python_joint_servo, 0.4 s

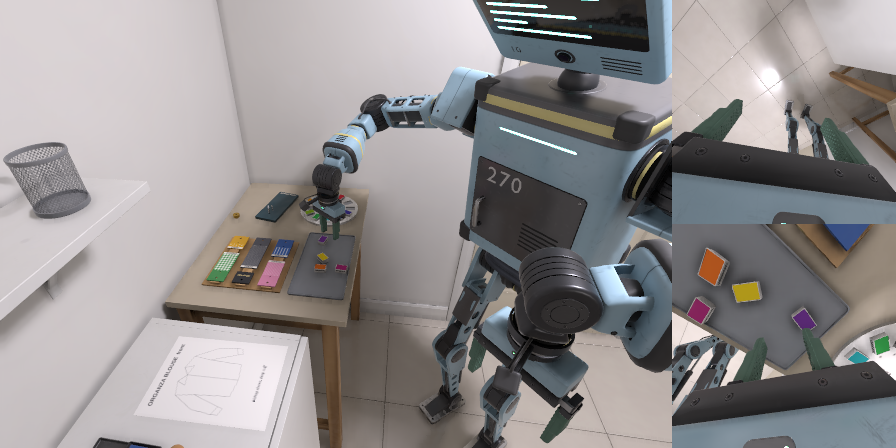R joints 37 78 -55 106 73 -70 17, 328 -469 64, -1 0 -100, 17 -99 0, 50. L joints 107 48 -98 97 -83 89 -132, 471 274 288, 0 0 -100, 0 -100 0, 110. Torso joints 519. Base. Camera 819 390 786, -42 -70 -57, -85 53 -3
right.servo_j([0.638, 1.366, -0.962, 1.844, 1.270, -1.216, 0.303])
right.gripper.move(0.050)
left.servo_j([1.868, 0.845, -1.713, 1.688, -1.456, 1.549, -2.306])
left.gripper.move(0.110)
torso.move(0.519)
base.move(0.000, 0.000, 0.000)

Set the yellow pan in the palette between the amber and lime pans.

right.servo_j([0.755, 1.140, -0.982, 1.715, 1.185, -1.339, 0.449])
left.servo_j([1.868, 0.845, -1.713, 1.690, -1.455, 1.549, -2.305])
